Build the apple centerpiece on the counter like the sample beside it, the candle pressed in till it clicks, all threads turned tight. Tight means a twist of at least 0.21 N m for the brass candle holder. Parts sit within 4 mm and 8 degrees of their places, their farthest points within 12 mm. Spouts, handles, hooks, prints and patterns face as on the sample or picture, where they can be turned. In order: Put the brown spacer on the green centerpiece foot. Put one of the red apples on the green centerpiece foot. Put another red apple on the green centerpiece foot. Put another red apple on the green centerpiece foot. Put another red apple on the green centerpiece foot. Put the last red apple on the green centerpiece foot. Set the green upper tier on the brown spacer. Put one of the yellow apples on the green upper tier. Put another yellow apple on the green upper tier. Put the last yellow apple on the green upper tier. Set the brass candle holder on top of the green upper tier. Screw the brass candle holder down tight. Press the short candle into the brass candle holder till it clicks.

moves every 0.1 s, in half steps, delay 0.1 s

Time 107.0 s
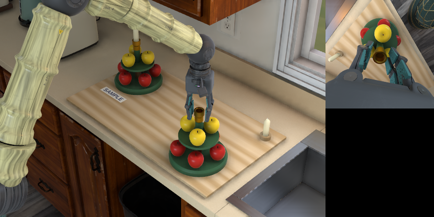C536 R520752589500600500400500505044e442624529

R499498498501398502500e560506423
R499502498501398502500
R500500500500398500500e561516427
R498500501500398500500
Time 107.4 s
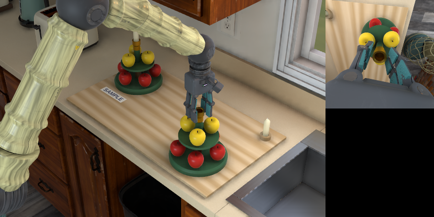C536 R520752588499600501425500433044e455626513

R498498501500398500500
R500500500500400500500e560532436
R500500500500400500500
R500500500500400500500e556540441
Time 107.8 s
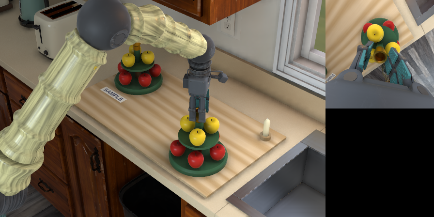C536 R520751588500600500493500400044e468633499

R498498501500398500500
R498498501500398500500e555546449
R498500501500398500500
R498502501500398500500e549550458
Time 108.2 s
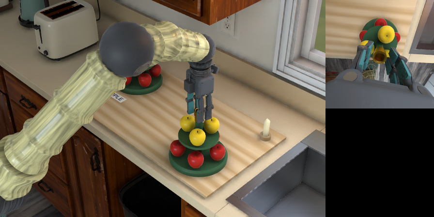C536 R520751588500600501566501425044e479642487

R498500501500398500500
R498500501500398500500e542550466
R498500501500400500500
R498500501500398500500e538548473
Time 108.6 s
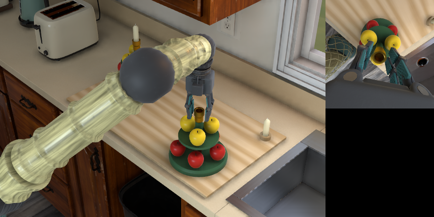C536 R521751588499600501600501493044e488653480

R498500501500398500500
R498500501500398500500e529546479
R497498502500398500500
R496500501500398500500e529548482
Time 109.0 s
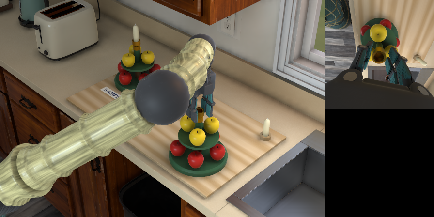C536 R521751588499600501576500565044e495663475

R497500500500398500500e532554480
R500500500500398500500
R498500501500398500500e519538489
R496500501500404500460
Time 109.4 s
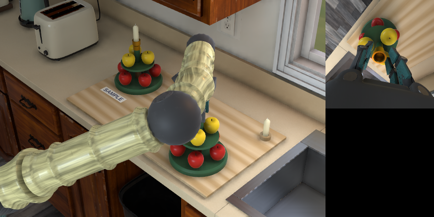C536 R521751588499600500509500600044e501673472

R498498501502430499460
R498498501500460500461
R498498504500484500500
R498500504500502500500
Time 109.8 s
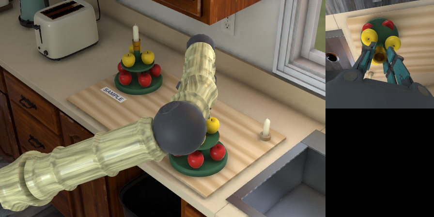C536 R521751588499600500464500593030e502675471

R498500504502544499500e497492502
R498502504502586499500
R498502504500604500500
R498502504500608500500e484470509
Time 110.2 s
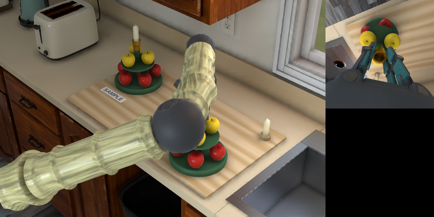C536 R521751588500600500505500600030e500671472

R498502504500608500500
R500502503500608500500
R498502504500610500500e477460516
R498502504500610500500
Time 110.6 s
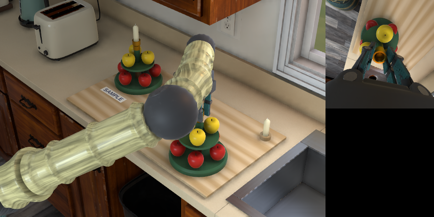C536 R521751588499600500575500566030e496663475

R500502503500608500500e473458521
R500502503500608500500
R500502503500610500500e466452529
R500502503500610500500
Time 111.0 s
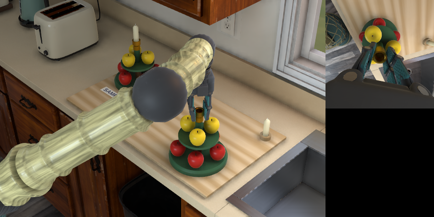C536 R520751588499600501600501491030e489654479

R500502503500610500500e459450536
R500502503498608501500
R500502503498608501500e455452544
R500502503500610500500
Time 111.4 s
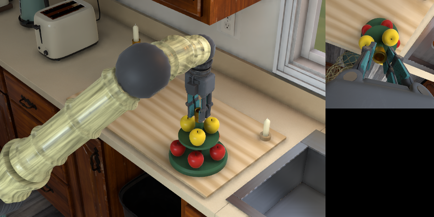C536 R520751588499600500563501422030e480643487

R498502501499608498500e448452551
R500502500499608498500
R500502500500608500500
R500502500499608498500e441460566
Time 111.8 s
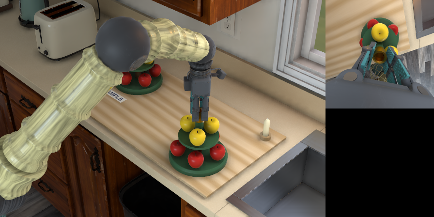C536 R520751588499600501486501401030e468633499

R498502501497608500500
R498502501498606501500
R498502501499606498500e439476573
R500502500497606500500
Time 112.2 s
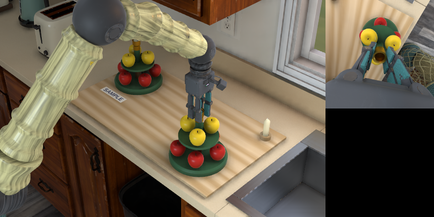C536 R520752588499600501419500442030e455626513

R500502500498606501500
R500502500499608498500e437490581
R498500501497606500500
R500500500497606500500
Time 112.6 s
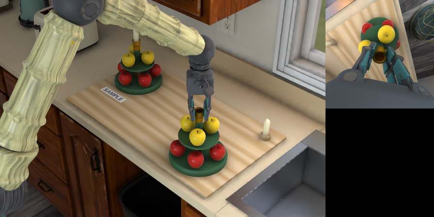C536 R520752589499600501402499519030e442624529

R500500500499606498500e442508580
R498500501499598498500
R500500500499560498500
R500500500499520498500
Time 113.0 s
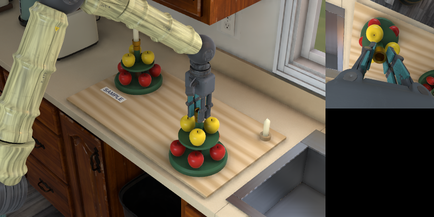C536 R520752589499600501440498580030e432626543

hold
R500500500499500498500
hold
R498500501499498498514
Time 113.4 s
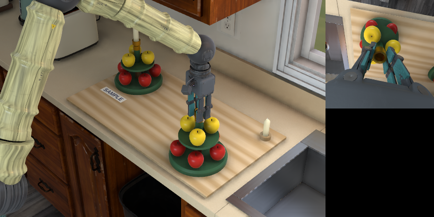C536 R520752589499600501443499582030e432626544

R500500500499488498500e494502509
R500498500499474498500e493502510
R498498501499442498500
R499498498500412500500
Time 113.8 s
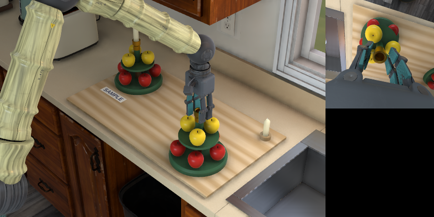C536 R520752589500600500425500566044e432626543

R500500497500400500500
R502500499500398500500e553494426
R497500502498398501500
R498498501500398500500e559502424
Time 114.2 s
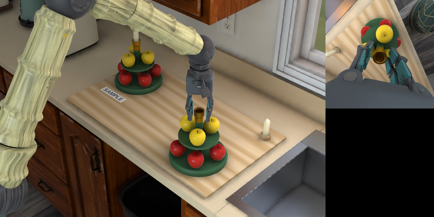C536 R520752589499600500400499495044e444624527

R500498500500400500500
R500500500500400500500e560514426
R498500501500398500500
R498500501500398500500
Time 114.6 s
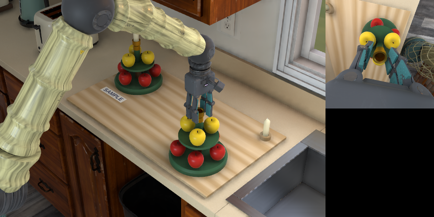C536 R520752589500600500432500427044e456627511

R500498500498398501500e560528433
R500498500498398501500
R500500500501398502500
R498500501501400502500e556542441
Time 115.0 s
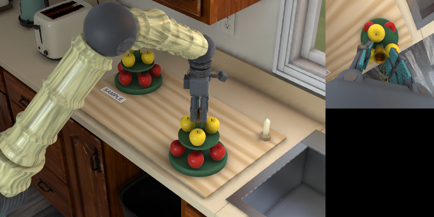C536 R521751588499600500504500400044e469634498

R498500501500400500500
R498500501500398500500e552546449
R498500501500398500500
R498500501500398500500e548550456
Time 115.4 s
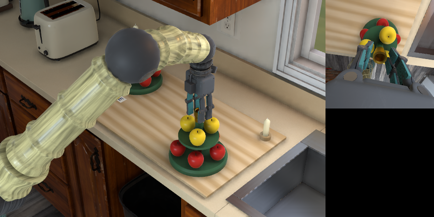C536 R521751588500600500573501431044e480643487

R498500501500398500500
R498500501500398500500e540550467
R498500501500398500500
R497500500500398500500e535546473
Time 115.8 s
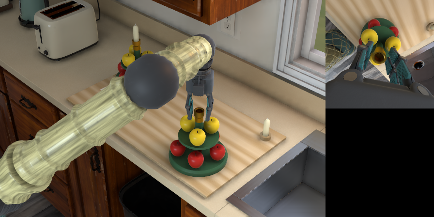C536 R521751589500600500600500502044e489654479

R497500500500398500500
R498500501500398500500e529544479
R498500501500398500500
R498500501500398500500e523540484
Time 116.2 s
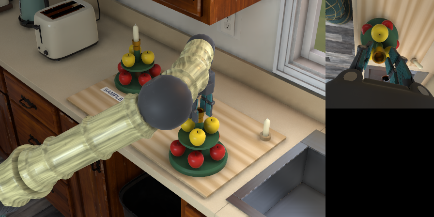C536 R521751588499600500570500572044e496664475

R497498502500398500500
R497500500500398500500e521538488
R497498500500398500500
R498500501500404500460
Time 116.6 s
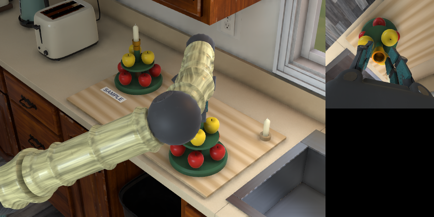C536 R520751588499600500499500600044e500672472

R498500501500430500460
R498500501500460500460e508518494
R498498501500484500467
R498500504500502500500
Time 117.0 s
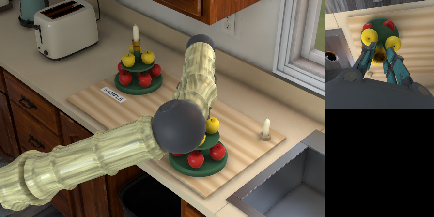C536 R521751588499600500464500593030e502675471

R498500504502544499500
R498500504502586499500
R498502504500604500500e484470509
R498502504500608500500
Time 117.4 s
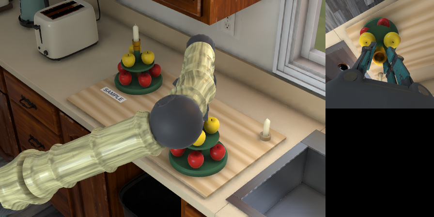C536 R521751588500600500515500599030e499670472

R498502504500610500500e482464513
R500502503500608500500
R500502503500608500500
R500502503500610500500e472458520
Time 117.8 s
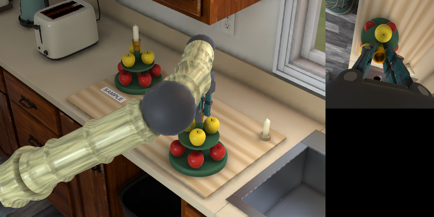C536 R521751588499600500581500558030e495662475

R500502503500610500500
R500502503500610500500e468454528
R500502503500608500500
R500502503499608498500e461450535
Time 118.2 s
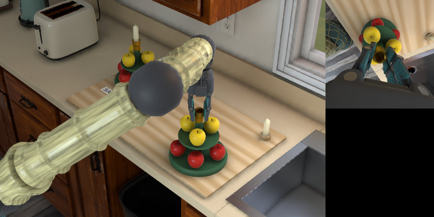C536 R520752588499600501598501481030e488652480

R500502503499610498500
R500502503500608500500
R501502502500608500500e452450546
R500500500497608500500
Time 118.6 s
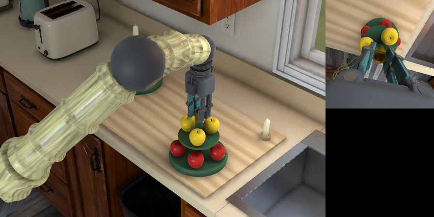C536 R520752588499600501554502416030e478641489

R500500500497608500500e447454557
R498500501497606500500
R498500501499606498500
R500500500497606500500e439462570
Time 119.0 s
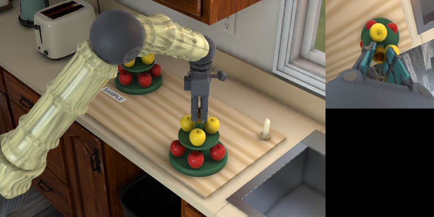C536 R520752588499600501476501403030e466632501

R500500500497606500500
R500500500497606500500e440474572
R500500500497606500500
R500500500497604500500
